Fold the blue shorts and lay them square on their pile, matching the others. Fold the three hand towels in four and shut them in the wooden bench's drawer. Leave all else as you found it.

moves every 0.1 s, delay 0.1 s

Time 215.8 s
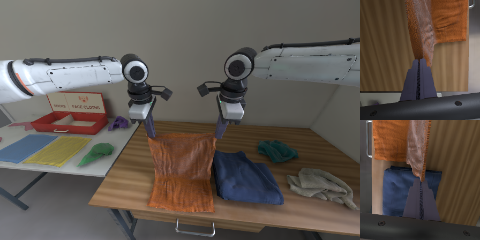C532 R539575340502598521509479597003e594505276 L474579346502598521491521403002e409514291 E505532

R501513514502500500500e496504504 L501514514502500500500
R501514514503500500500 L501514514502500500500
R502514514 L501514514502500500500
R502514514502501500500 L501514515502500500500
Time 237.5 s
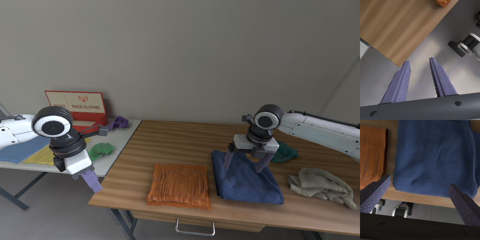C532 R567610328501600507600500491120e618541268 L428604308500600500570500428040e372532259 E505532

B502500477
L501500501 B502500469
R501501500 B502500462
R501500499 B502500455
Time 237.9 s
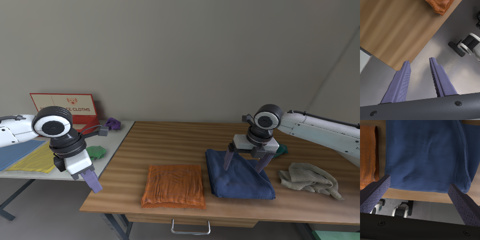C532 R567610328501600507600500491120e619541266 L428604308500600500570500428040e372532260 E505532

B503500449
L501500500 B503500443
B503500438
R501500500 B503499432
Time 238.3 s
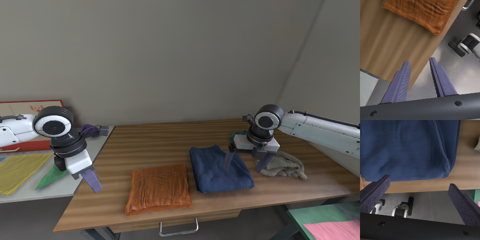C532 R567610327501600507600500491120e620541265 L428604308500600500570500428040e373532262 E505532

B504499428
B504500425
B504500422
L500500500 B504500419
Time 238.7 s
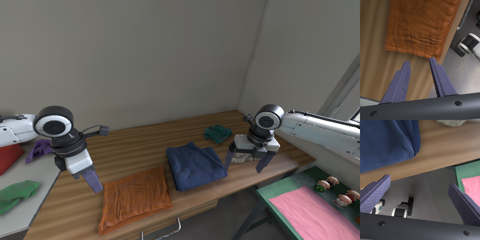C532 R567610327501600507600500491120e620541264 L428604308500600500570500428040e373532263 E505532

B505500418
B505500417
B504499418
R500500499 B504499419
